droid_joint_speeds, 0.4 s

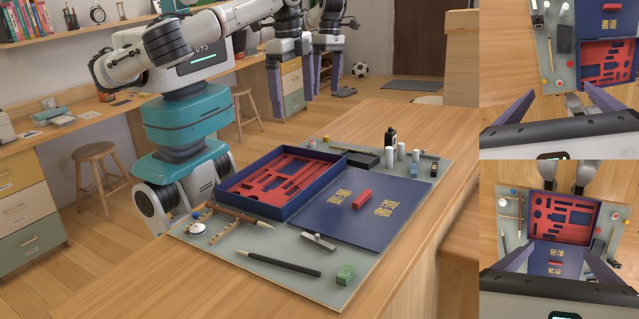R joints 104 10 -84 84 -77 99 -104, 440 8 254, 0 0 -100, 0 100 0, 128. L joints 75 76 -58 119 105 -100 49, 355 304 204, -4 -19 -98, 6 -98 19, 128. Torso joints 358. Base. Camera 1000 -792 554, -64 66 -41, 75 65 -14

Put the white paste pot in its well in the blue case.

[0.00, 0.00, -0.01, 0.01, 0.00, -0.01, 0.00, 0.00, 0.61, -0.37, -0.62, 0.06, -0.07, 0.00, 0.34, 0.00, 0.005, 0.000, 0.000, 0.000]
